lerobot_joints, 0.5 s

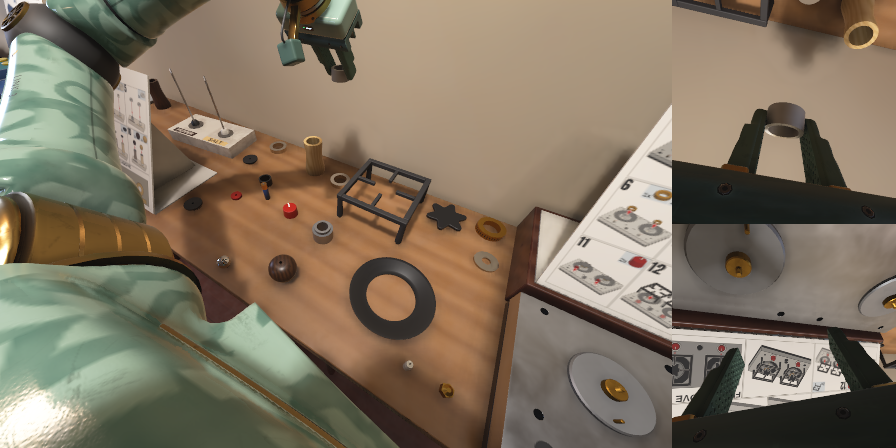R joints 51 101 -40 121 129 -61 -7, 440 -377 149, 45 41 -80, -67 74 0, 79. L joints 129 71 -91 114 114 -104 82, 525 364 284, 60 7 -79, -12 99 -1, 32. Torso joints 281. Base. Head 41 50. Camera 148 50 432, 49 42 -77, 65 -76 0
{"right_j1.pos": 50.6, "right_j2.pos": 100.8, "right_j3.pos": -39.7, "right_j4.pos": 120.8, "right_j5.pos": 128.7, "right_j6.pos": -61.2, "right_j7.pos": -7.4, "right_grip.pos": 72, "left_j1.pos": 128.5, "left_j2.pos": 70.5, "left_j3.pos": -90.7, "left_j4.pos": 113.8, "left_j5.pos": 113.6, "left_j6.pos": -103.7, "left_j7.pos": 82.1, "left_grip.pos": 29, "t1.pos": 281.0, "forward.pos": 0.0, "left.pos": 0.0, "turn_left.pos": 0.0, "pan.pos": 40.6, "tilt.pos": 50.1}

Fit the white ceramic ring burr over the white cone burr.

{"right_j1.pos": 50.6, "right_j2.pos": 100.8, "right_j3.pos": -39.7, "right_j4.pos": 120.8, "right_j5.pos": 128.7, "right_j6.pos": -61.2, "right_j7.pos": -7.3, "right_grip.pos": 72, "left_j1.pos": 127.7, "left_j2.pos": 74.1, "left_j3.pos": -93.1, "left_j4.pos": 107.3, "left_j5.pos": 108.2, "left_j6.pos": -111.4, "left_j7.pos": 93.9, "left_grip.pos": 20, "t1.pos": 281.0, "forward.pos": 0.0, "left.pos": 0.0, "turn_left.pos": 0.0, "pan.pos": 40.6, "tilt.pos": 50.1}
